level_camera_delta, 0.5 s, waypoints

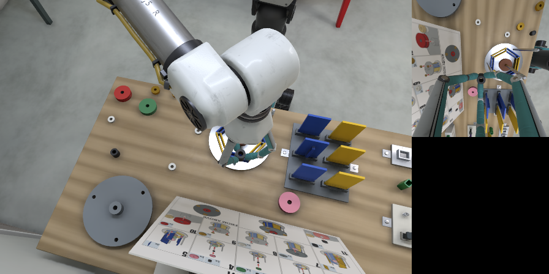R 57 566 212, 0 100 -1, 68 0 73, 16, tips 0 -12 199, 13 8 199, -14 8 199. Camera 738, -3 91 41, 100 3 0

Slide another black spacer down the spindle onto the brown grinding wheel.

R518465604501555500485t500506498i491497497m509494497
